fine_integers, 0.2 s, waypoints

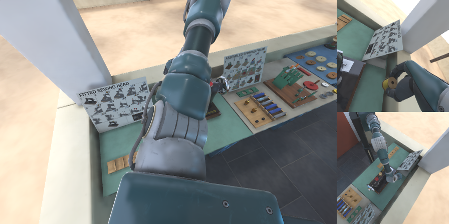R 112 -698 251, 0 -4 -100, 99 15 -1, 27, tips 15 25 124, 24 67 125, 6 67 125, -10 41 63, -22 40 56. Base. Head -83 57. Camera 58 -77 787, 7 -54 -84, -99 -12 0
11168,-69789,25138,20371,23600,-518,2699,1510,2496,12439,2420,6700,12540,626,6690,12482,-981,4086,6257,-2150,3970,5646,0,0,0,-14488,9946

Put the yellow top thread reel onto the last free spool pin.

7567,-68763,27966,17157,26133,-460,1142,1610,3196,12339,2320,6400,12540,626,6490,12482,-981,4086,6058,-2150,3970,5546,-14,-4,1,-14481,9945
